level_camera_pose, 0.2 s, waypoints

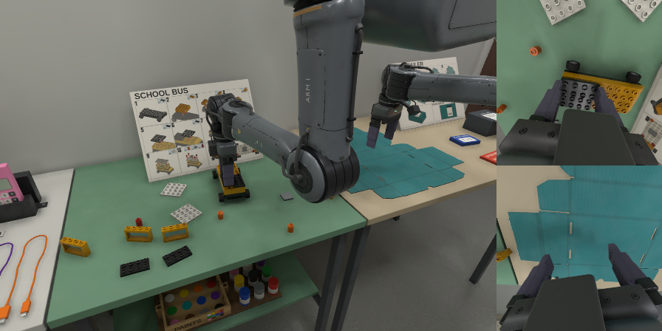R 444 434 894, 0 100 0, 80 0 60, 94. L -65 473 731, 0 100 0, -24 0 97, 56. Base. Camera 1332, 0 51 86, 100 0 0
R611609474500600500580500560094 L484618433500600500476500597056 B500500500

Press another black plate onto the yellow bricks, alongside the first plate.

L484619433500600500476500597046
